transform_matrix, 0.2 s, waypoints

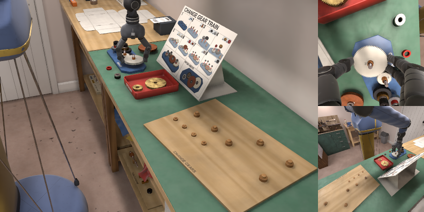R 592 147 908, -1 1 -100, -97 24 1, 85, tips 0 -57 176, 15 50 178, -15 51 178. Base. Camera 317 -1288 1571, 23 81 -54, 96 -27 1
matrix: -0.240 -0.971 -0.011 0.592 -0.971 0.239 0.013 0.147 -0.010 0.014 -1.000 0.908; gripper: 0.085; thumb: 0.000 -0.057 0.176; index: 0.015 0.050 0.178; middle: -0.015 0.051 0.178
base: 0.000 0.000 0.000

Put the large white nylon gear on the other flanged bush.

matrix: -0.239 -0.971 -0.007 0.592 -0.971 0.239 0.014 0.147 -0.012 0.011 -1.000 0.903; gripper: 0.070; thumb: 0.000 -0.042 0.175; index: 0.015 0.039 0.177; middle: -0.015 0.038 0.177
